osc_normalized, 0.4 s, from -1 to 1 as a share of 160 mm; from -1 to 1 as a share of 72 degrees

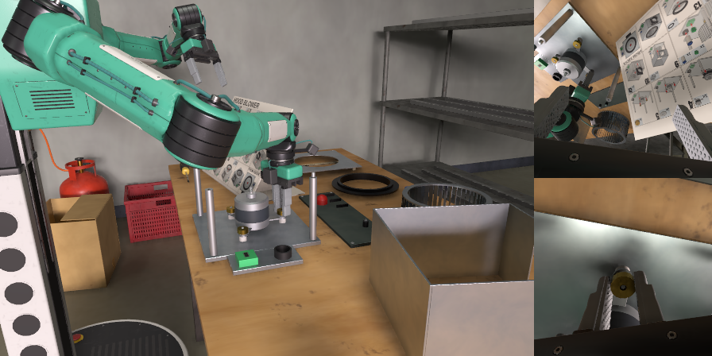R 546 -231 45, 0 -1 -100, 35 -94 1, 24. L 438 107 343, 22 -42 -88, 73 67 -14, 110. Base. Camera 251 -1157 439, 26 92 -30, 96 -28 -3

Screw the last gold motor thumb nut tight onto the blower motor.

[-0.008, 0.002, 0.000, 0.002, -0.013, -0.590, 0.71, -0.002, -0.001, 0.001, 0.000, 0.000, 0.000, -1.00, 0.000, 0.000, 0.000]
